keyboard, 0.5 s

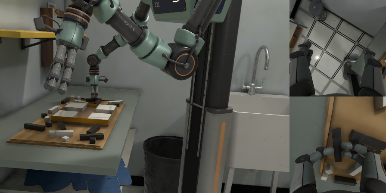R -284 387 1547, 0 100 0, 25 0 -97, 15, tips 0 -17 129, 12 15 130, -12 15 130. L -203 121 593, -26 92 -29, -45 16 88, 126, tips 0 75 145, 12 -74 147, -12 -74 147. Base. Camera 410, 1 22 97, 100 -6 0

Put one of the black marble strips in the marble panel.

R> r36 s2 e4 x15 thumb 0 4 -1 index 0 -4 -2 middle 0 -3 -1
